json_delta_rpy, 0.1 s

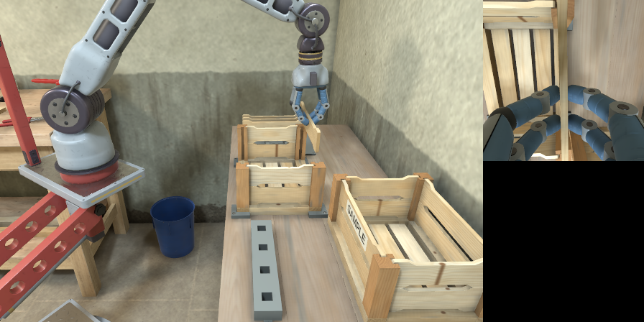R 660 -522 202, 4 -4 -100, 58 -81 6, 3, tips 18 -9 146, 18 10 146, -18 10 146, -18 -9 146. Base. Camera -168 -869 522, 73 51 -46, 57 -82 -1

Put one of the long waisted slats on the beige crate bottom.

{"arm": {"position": {"x": -1.4, "y": -1.7, "z": -2.1}, "rotation": {"roll": 0.1, "pitch": 0.0, "yaw": -0.4}, "grip": 0.00}}
